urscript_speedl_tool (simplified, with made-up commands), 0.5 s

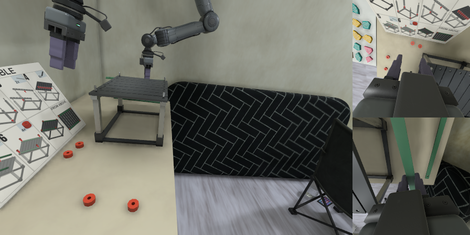R -158 194 981, 0 100 0, -29 0 96, 21. L -304 78 459, -19 98 -11, -6 10 99, 48. Base. Camera 381, 5 40 91, 99 -12 0

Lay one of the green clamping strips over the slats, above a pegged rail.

right: speedl(in_tool([0.091, -0.105, -0.128, 0.02, 0.00, -0.76]), a=5)
right: rq_move(254)
left: speedl(in_tool([0.000, 0.000, 0.000, 0.00, 0.00, 0.00]), a=5)
left: rq_move(125)
set_base([0.000, 0.000, 0.000])
